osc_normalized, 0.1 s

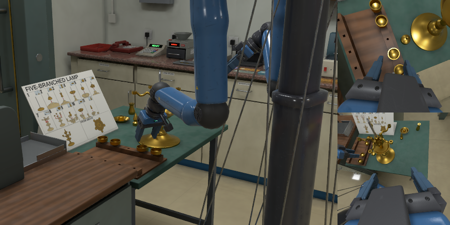R 384 -301 323, 58 40 -71, 56 -83 0, 94. L 437 113 104, 48 -12 -87, -24 -97 0, 58. Base. Camera -761 1186 673, 68 -68 -28, -70 -71 2

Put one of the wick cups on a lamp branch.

[0.000, 0.000, 0.000, 0.000, 0.000, 0.000, -0.99, 0.016, -0.008, -0.041, 0.000, 0.000, 0.000, -0.24, 0.000, 0.000, 0.000]
